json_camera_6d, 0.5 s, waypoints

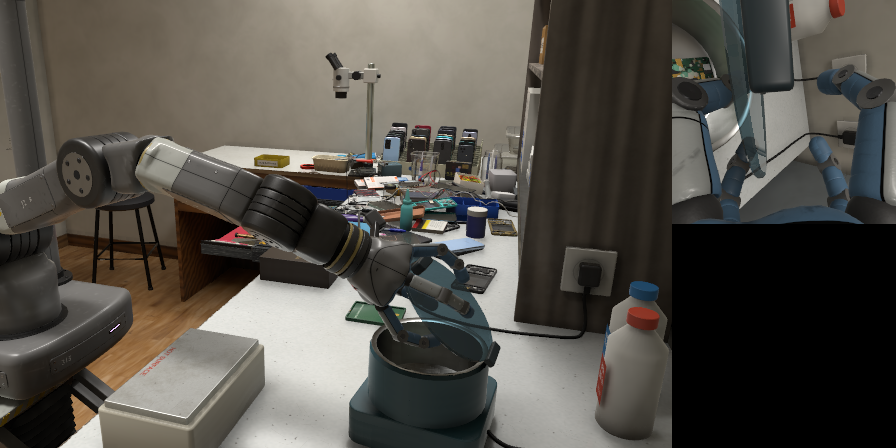R 131 98 672, 84 48 26, 32 -4 -95, 65, tips 0 -39 123, 40 0 123, 0 39 123, -40 0 123. Camera 487, 2 -96 -29
{"arm": {"position": [0.131, 0.098, 0.672], "rotation": [0.443, -0.876, 0.189, 0.315, -0.045, -0.948], "gripper": 0.065, "thumb": [0.000, -0.039, 0.123], "index": [0.040, 0.000, 0.123], "middle": [0.000, 0.039, 0.123], "ring": [-0.040, 0.000, 0.123]}}

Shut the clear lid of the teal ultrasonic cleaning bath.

{"arm": {"position": [0.078, 0.120, 0.744], "rotation": [0.659, -0.651, 0.377, 0.316, -0.216, -0.924], "gripper": 0.066, "thumb": [0.000, -0.040, 0.123], "index": [0.040, 0.000, 0.123], "middle": [0.000, 0.040, 0.123], "ring": [-0.040, 0.000, 0.123]}}
